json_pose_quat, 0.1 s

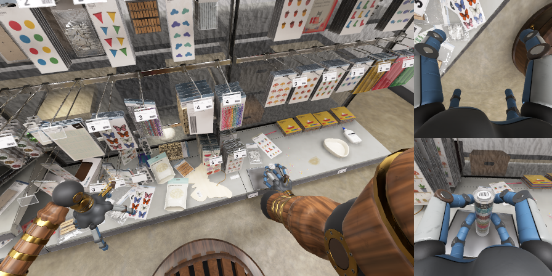R 565 -570 271, 98 -1 -21, -15 -73 -67, 55, tips 0 -38 177, 41 2 177, 3 37 177, -35 -4 176. L 438 344 483, 0 0 -100, 0 -100 0, 195, tips 0 110 179, 110 0 179, 0 -110 179, -110 0 179. Camera 106 -18 1326, 61 -16 -78, -26 -97 0
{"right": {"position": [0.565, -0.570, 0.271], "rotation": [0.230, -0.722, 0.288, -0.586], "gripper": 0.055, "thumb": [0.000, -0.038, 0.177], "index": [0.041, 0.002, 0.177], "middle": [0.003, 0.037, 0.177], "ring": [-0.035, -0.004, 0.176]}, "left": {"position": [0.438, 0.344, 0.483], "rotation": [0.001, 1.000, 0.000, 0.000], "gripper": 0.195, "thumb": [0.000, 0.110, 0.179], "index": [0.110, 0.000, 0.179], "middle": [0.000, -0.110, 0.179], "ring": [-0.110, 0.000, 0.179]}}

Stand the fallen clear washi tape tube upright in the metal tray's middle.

{"right": {"position": [0.563, -0.569, 0.264], "rotation": [0.228, -0.726, 0.290, -0.581], "gripper": 0.040, "thumb": [0.000, -0.020, 0.170], "index": [0.015, 0.000, 0.166], "middle": [0.000, 0.014, 0.167], "ring": [-0.014, 0.000, 0.166]}, "left": {"rotation": [0.001, 1.000, 0.000, -0.001]}}
